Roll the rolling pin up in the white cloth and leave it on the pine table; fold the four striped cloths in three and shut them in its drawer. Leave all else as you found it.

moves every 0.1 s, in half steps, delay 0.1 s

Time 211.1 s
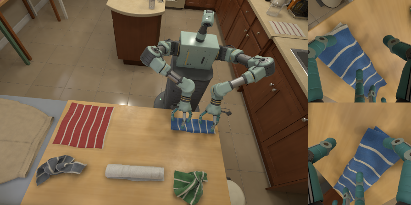C555 R562729377496585447506553585096t500444647i548528647m452528646e507652439 L607729373496585447494447415096t500556647i548472647m452472647e669649428

hold
hold
R502496502
R502496500
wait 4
B500497500
B500491500
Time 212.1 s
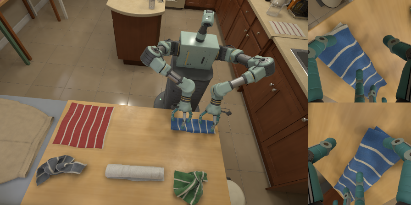C555 R562729376496585447506553585096t500444647i548528647m452528646e507652439 L607729373496585447494447415096t500556647i548472647m452472647e669649428

B500483500
B500476500
B500470500
B500464500
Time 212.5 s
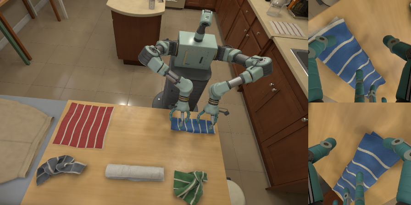C555 R555729377496585447506553585096t500444647i548528647m452528646e498652440 L600729374495585447494447415096t500556647i548472647m452472647e660649428

B500457499
B500451499
B500446500
R496498504 B500442500
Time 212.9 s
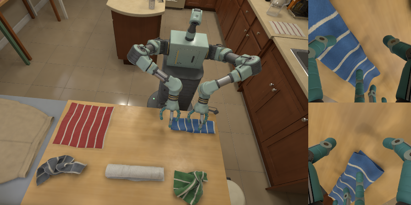C555 R540729378496585447506553585096t500444647i548528647m452528646e485652441 L585729375495585447494447415096t500556647i548472647m452472647e647649429

B500437500
B501433499
B501430499
B500427499
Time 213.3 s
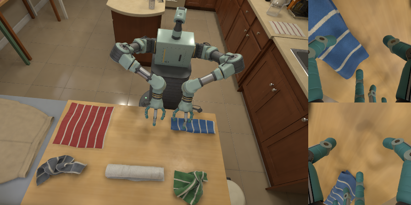C555 R511729380496585447506553585096t500444647i548528647m452528646e453652443 L557729377495585447493447416096t500556647i548472647m452472647e615649431

B500424500
B500423500
B500422499
B500422499
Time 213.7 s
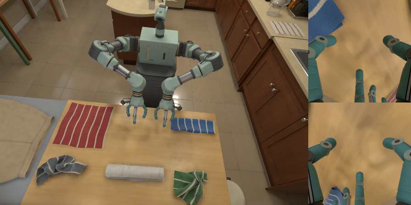C555 R481729382496585447507553585096t500444647i548528647m452528646e422652446 L526729379496585447493447416096t500556647i548472647m452472647e584649433

B500422500
B500423500
B500424499
B501426499
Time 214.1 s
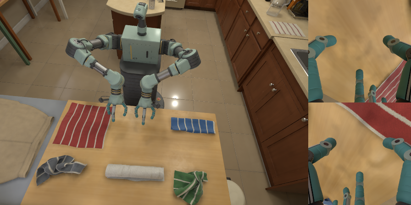C555 R453729384496585447507553585096t500444647i548528647m452528646e399652447 L498729381496585447493447415096t500556647i548472647m452472647e560649435

B500429500
B500433500
B500437499
B500441499
